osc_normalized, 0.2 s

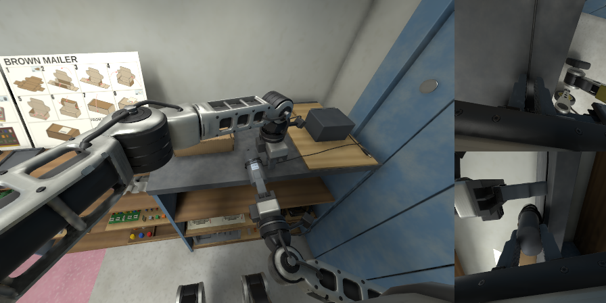R 369 -133 848, 100 0 0, 0 -25 -97, 30. L 433 -193 833, 0 -14 -99, -100 0 0, 14. Base. Camera 120 -10 1234, 69 -9 -72, -13 -99 0

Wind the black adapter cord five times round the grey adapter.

[0.000, 0.000, -0.033, 0.017, 0.003, 0.001, 1.00, 0.000, 0.000, 0.000, 0.000, 0.000, 0.000, 0.73, 0.000, 0.000, 0.000]
